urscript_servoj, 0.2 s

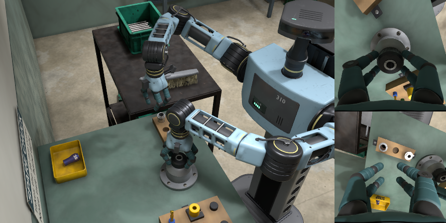R joints 134 66 -115 114 -68 98 130, 407 -280 172, 0 0 -100, -10 100 0, 27, tips 19 -21 131, 19 22 131, -19 22 131, -19 -22 131. L joints 102 2 -95 76 -77 89 -155, 456 -70 92, 0 0 -100, -66 75 0, 47, tips 21 31 131, 19 -32 131, -19 -30 131, -19 31 131. Torso joints 648. Base. Camera 898 502 1025, -41 -59 -70, -82 57 0
servoj([2.3387, 1.1468, -2.0046, 1.9847, -1.1846, 1.7031, 2.2715]) # right
rq_move(194) # right
set_thumb([0.019, -0.021, 0.131]) # right
set_index([0.019, 0.022, 0.131]) # right
set_middle([-0.019, 0.022, 0.131]) # right
set_ring([-0.019, -0.022, 0.131]) # right
servoj([1.7889, 0.0275, -1.6559, 1.3201, -1.3452, 1.5469, -2.7110]) # left
rq_move(148) # left
set_thumb([0.021, 0.031, 0.131]) # left
set_index([0.019, -0.032, 0.131]) # left
set_middle([-0.019, -0.030, 0.131]) # left
set_ring([-0.019, 0.031, 0.131]) # left
set_torso([0.648])
set_base([0.000, 0.000, 0.0000])

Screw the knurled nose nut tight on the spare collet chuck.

servoj([2.3401, 1.1491, -2.0042, 1.9873, -1.1845, 1.7040, 2.2723]) # right
set_index([0.019, 0.021, 0.131]) # right
servoj([1.8117, 0.0229, -1.6385, 1.3094, -1.3269, 1.5725, -2.7046]) # left
rq_move(95) # left
set_thumb([0.019, 0.043, 0.131]) # left
set_index([0.019, -0.043, 0.131]) # left
set_middle([-0.019, -0.042, 0.131]) # left
set_ring([-0.019, 0.042, 0.131]) # left
